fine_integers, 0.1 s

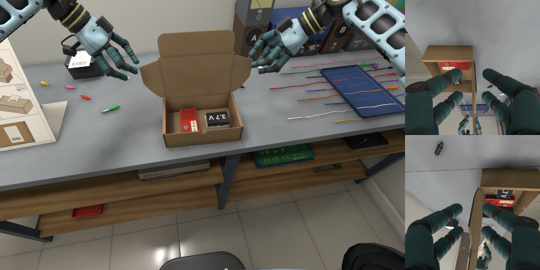R 607 -233 185, 19 62 -76, -98 11 -15, 26, tips 19 -21 131, 19 21 131, -19 21 131, -19 -21 131. L 610 133 193, 1 -49 -87, 100 0 1, 27, tips 19 21 131, 19 -22 131, -19 -22 131, -19 22 131. Base. Head -7 53. Camera 127 -9 506, 59 -8 -80, -13 -99 0
60721,-23293,18458,-17085,18121,4576,2578,1857,-2093,13095,1857,2105,13095,-1857,2109,13097,-1857,-2147,13117,60981,13272,19293,19330,19197,-4985,2669,1857,2111,13102,1857,-2178,13065,-1857,-2176,13071,-1857,2165,13079,0,0,0,-1258,9293

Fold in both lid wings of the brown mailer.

60914,-20555,15016,-16906,18373,4693,2379,1857,-1964,13092,1857,1756,12993,-1857,1760,12996,-1857,-1747,13016,61194,9447,18203,19168,19356,-5171,2108,1857,1816,13098,1857,-1906,13063,-1857,-1903,13069,-1857,1892,13077,5,-16,-1,-1282,9292
